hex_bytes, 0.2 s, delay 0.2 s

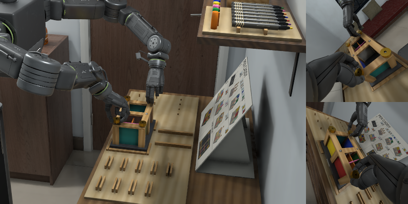R -96 749 1380, -3 100 -1, 94 3 35, 18, tips 12 25 104, 20 55 105, 4 55 105, -8 33 49, -18 33 44. L 22 748 1546, 1 100 3, 12 -3 99, 18, tips 15 -24 104, 19 -55 105, 5 -55 105, -8 -34 48, -18 -34 44. Base. Camera 868, 2 44 90, 100 -4 0

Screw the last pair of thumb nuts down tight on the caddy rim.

8048077F77FC7FD6DABCF7F17D480380482D8048008298048008008008008008007FB8007FE8037FF6F4BAB80582E8087FA7D28098007DD809800800800800800800800800800
